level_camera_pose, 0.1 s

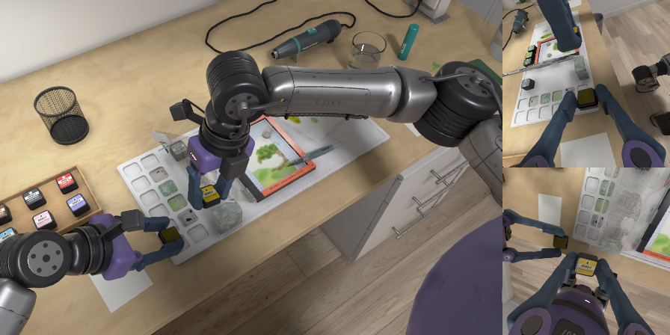R -52 567 341, -21 97 -14, 80 25 55, 31. L -122 619 291, 64 63 45, 57 1 -82, 32. Camera 726, 2 82 57, 100 -3 0
R487642335479597486580525555031 L470655323564563545557501418032

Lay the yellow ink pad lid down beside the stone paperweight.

R498648335485598490581519555018 L473660317568556548557500418029
